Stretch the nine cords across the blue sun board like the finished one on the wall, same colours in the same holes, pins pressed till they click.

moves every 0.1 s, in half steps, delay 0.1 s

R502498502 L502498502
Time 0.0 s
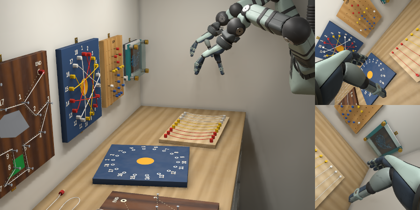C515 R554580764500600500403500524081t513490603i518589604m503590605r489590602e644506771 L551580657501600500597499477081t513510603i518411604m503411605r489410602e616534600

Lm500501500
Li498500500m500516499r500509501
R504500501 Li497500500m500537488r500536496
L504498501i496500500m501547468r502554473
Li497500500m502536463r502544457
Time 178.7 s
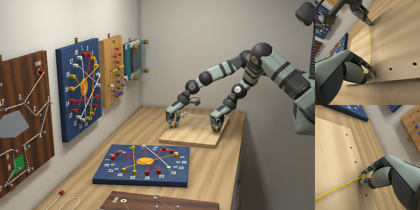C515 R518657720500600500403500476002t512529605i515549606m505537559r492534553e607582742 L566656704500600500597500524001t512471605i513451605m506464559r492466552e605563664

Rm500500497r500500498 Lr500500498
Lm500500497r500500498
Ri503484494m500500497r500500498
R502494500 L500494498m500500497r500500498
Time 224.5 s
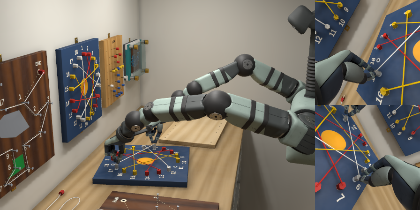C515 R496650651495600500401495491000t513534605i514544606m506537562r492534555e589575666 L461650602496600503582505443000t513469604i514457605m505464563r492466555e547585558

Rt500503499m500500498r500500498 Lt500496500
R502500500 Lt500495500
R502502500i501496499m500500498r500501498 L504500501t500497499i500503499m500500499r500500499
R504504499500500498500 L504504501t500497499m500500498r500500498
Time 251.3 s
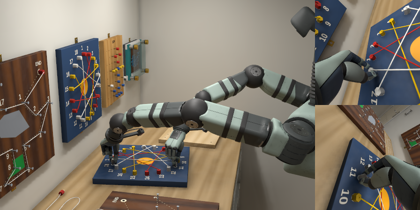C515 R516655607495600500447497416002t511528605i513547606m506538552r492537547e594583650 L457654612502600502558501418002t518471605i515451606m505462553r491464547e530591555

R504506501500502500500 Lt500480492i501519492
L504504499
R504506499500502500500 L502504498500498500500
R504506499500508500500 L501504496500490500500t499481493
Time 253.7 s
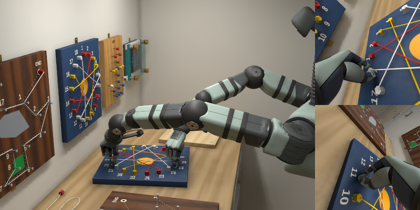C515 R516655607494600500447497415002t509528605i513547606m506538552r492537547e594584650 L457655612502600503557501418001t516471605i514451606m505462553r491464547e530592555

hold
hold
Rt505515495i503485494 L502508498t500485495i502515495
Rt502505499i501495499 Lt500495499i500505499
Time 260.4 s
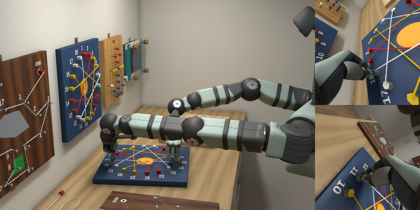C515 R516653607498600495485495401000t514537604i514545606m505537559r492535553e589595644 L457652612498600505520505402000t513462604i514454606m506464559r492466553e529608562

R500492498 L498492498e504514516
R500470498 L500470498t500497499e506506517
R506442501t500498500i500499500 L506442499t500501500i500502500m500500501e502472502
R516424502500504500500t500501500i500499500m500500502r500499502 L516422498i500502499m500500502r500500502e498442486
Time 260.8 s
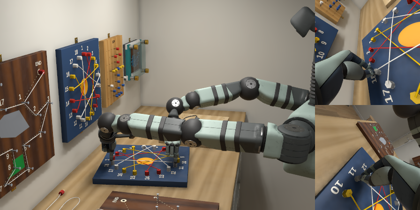C515 R515649607499600495485495401000t512535605i514544606m505537559r492535553e590591644 L455649612499600504520504402000t513464605i514455606m506464559r492466553e530607563

R527426507500508500500t500497500i499504500m500500503r500499503 L524424495502498500500t500504500i500497500m500500503e504418469
R532436512500512500500t500494500i499507500 L529434494500496500500t500507500i499494500r500500502e507408461
R541444519500518500500t500490500i498510500 L535444493500494500500t500510500i499490500e512414456
R556448525500528498500t500488500i499512500 L545450490500492500500t500512500i499489500r500500501
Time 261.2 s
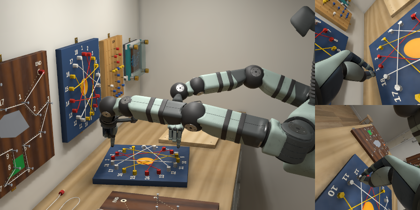C515 R520635609499600496478495403000t512530605i514548606m505537562r492534555e597577650 L459634611499600504522505403000t513469605i513452606m506464562r492466555e531588555

R571452533500534498500t500488500i499512500 L555454489500490500500t500512500i499488500
R579468536500536498500t500488500i500512500e579442566 L563468486498490500500t500512500i500488500
R579484536500538498500t500488500i500512500e579458562 L564482484500490500500t500512500i500488500
R578496538500538498500t500488500i500512500 L562494484500488498500t500512500i500489500
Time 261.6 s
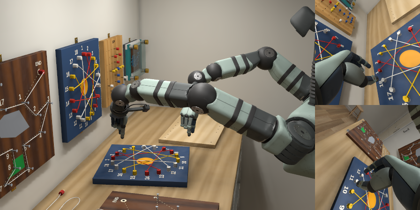C515 R532626614499600496458496409018t512518605i513561606m505537562r492534556e610565660 L468626609499600505528505404018t512481605i512439606m506464562r492466556e535575544

R576500539500538498500t500490500i500510500 L562500484500488498500t500511500i500490500
R576500541500538498500 L564502482500488498500
R574500541500538498500 L566500481500490500500t500504499
R570500541500536498500 L566498481500490500500
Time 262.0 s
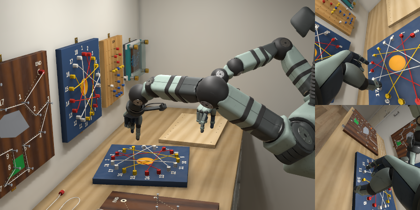C515 R550626624499600496432496427038t512505605i513574606m505537562r492534556e632557672 L482626605499600505538505407038t512495605i513426606m506464562r492466556e542567528

R563502538500534498500 L562498484500490500500
R555502533500530498500 L554500485500492498500
R542500525500522498500 L543500488500494498500
R524500515500514498500 L525500493
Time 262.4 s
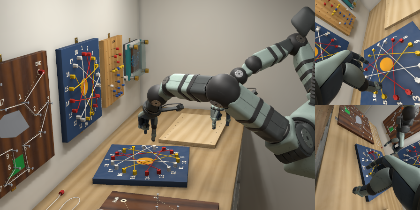C515 R562626631499600495416496445039t512504605i513574606m505537562r492534556e645555676 L494626601499600505544505410039t512496604i513426606m506464562r492466556e546565520

R511500509 L514500496498498500500
R504500503500502500500
hold
hold
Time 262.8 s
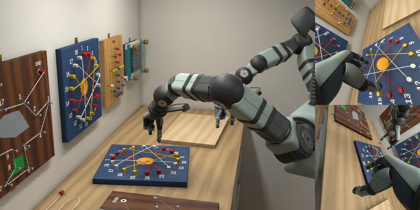C515 R564626633499600495414497449039t512504605i513574606m505537562r492534556e647555677 L497626601499600504545504411039t512496604i513426606m506464562r492466556e547565519

hold
hold
L502498500
R502500498 L500498500
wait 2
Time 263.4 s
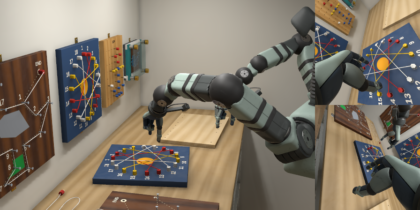C515 R564626632499600495414497449039t512504605i513574606m505537562r492534556e647555676 L496626600499600504545504411039t512496604i513426606m506464562r492466556e547565519

hold
hold
hold
hold
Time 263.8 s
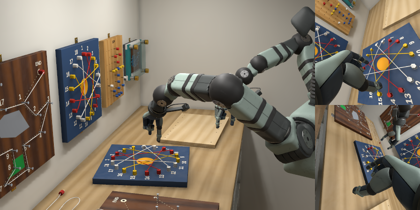C515 R564626632499600495414497449039t512504605i513574606m505537562r492534556e646555676 L496626600499600504545504411039t512496604i513426606m506464562r492466556e547565519

hold
hold
hold
hold
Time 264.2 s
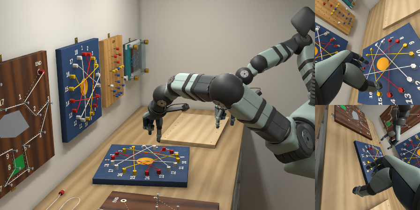C515 R564626632499600495414497449039t512504605i513574606m505537562r492534556e646555676 L496626600499600504545504411039t512496604i513426606m506464562r492466556e547565519

done
